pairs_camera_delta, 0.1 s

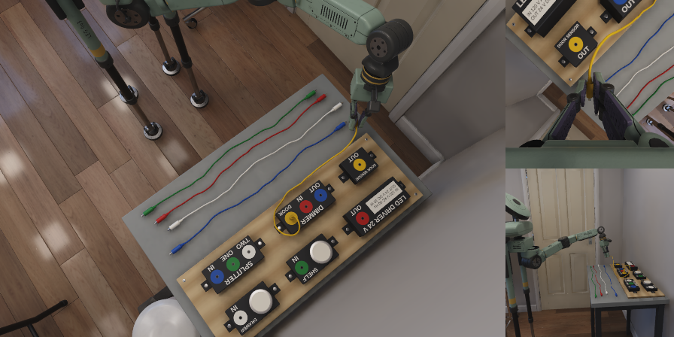R 269 -124 961, -3 55 83, -99 -12 4, 11. Base. Camera 1011, 0 -26 -96

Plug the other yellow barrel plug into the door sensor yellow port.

position x=-2 y=+15 z=-12 rotation rx=-11.8 ry=-3.7 rz=-13.0 grip=-11 | base forward=+0 left=+0 turn_left=+0.0
